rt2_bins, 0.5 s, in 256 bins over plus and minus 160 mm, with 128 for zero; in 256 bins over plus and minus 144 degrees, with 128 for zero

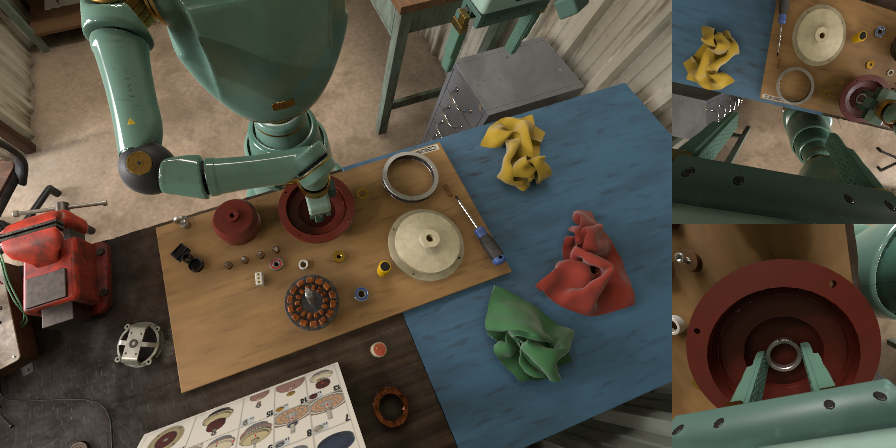R 425 -4 43, -1 -1 -100, -99 10 1, 41. L 407 307 398, 0 0 -100, 0 -100 0, 110. Base. Camera 770 -78 801, -36 13 -93, 34 94 0

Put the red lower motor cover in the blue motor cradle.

0 128 128 128 128 128 128 131 128 121 115 128 128 128 23 128 128 128
